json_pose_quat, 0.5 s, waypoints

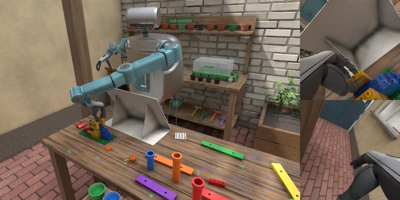R 98 -581 216, 0 0 -100, 97 -26 0, 96, tips 15 -12 123, 21 106 124, 4 106 125. L 497 69 109, -6 -3 -100, 95 32 -6, 12, tips 15 -32 124, 29 -58 125, 5 -59 124. Base. Camera 921 1029 654, -59 -70 -40, -76 65 -2
{"right": {"position": [0.098, -0.581, 0.216], "rotation": [0.000, -0.794, -0.609, 0.003], "gripper": 0.096, "thumb": [0.015, -0.012, 0.123], "index": [0.021, 0.106, 0.124], "middle": [0.004, 0.106, 0.125]}, "left": {"position": [0.497, 0.069, 0.109], "rotation": [0.013, -0.584, -0.811, 0.030], "gripper": 0.012, "thumb": [0.015, -0.032, 0.124], "index": [0.029, -0.058, 0.125], "middle": [0.005, -0.059, 0.124]}, "base": [0.000, 0.000, 0.000]}

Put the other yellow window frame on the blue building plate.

{"right": {"position": [0.098, -0.580, 0.216]}, "left": {"position": [0.496, 0.070, 0.106], "rotation": [0.014, -0.584, -0.811, 0.030], "gripper": 0.025, "thumb": [0.016, -0.027, 0.124], "index": [0.028, -0.066, 0.125], "middle": [0.006, -0.066, 0.125]}}
